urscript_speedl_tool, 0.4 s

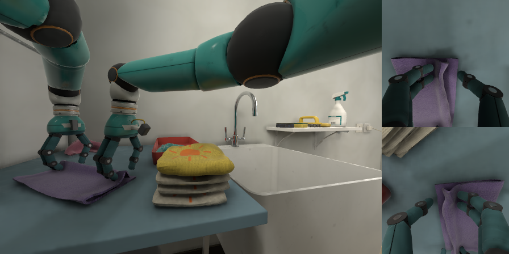R -184 129 336, -9 99 5, -37 2 -93, 46, tips 0 -32 145, 12 31 146, -12 31 147. L -386 131 401, 4 100 -2, 38 1 93, 45, tips 0 32 145, 12 -31 147, -12 -31 147. Base. Head -3 3. Camera 160, 0 5 100, 100 0 0

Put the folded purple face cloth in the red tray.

speedl(in_tool([-0.004, 0.000, -0.043, 0.04, -0.02, 0.00]), a=5) # right
rq_move(144) # right
set_thumb([0.000, -0.010, 0.000]) # right
set_index([0.000, 0.013, 0.000]) # right
set_middle([0.000, 0.011, 0.000]) # right
speedl(in_tool([-0.002, 0.000, -0.043, -0.05, -0.01, 0.00]), a=5) # left
rq_move(143) # left
set_thumb([0.000, 0.013, 0.000]) # left
set_index([0.000, -0.012, 0.000]) # left
set_middle([0.000, -0.011, 0.000]) # left
set_base([0.000, 0.000, 0.000])
set_head([0.00, 0.00])
